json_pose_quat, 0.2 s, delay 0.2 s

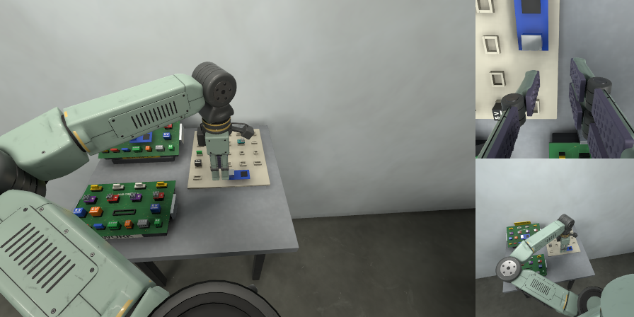R 623 -78 82, -1 1 -100, -98 20 1, 30. Base. Camera 234 -21 528, 67 -18 -72, -26 -96 0
{"arm": {"position": [0.623, -0.078, 0.082], "rotation": [0.001, 0.631, -0.775, -0.006], "gripper": 0.030}, "base": [0.000, 0.000, 0.000]}

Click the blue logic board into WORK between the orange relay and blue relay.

{"arm": {"position": [0.641, -0.112, 0.062], "rotation": [0.002, 0.629, -0.778, 0.000]}}
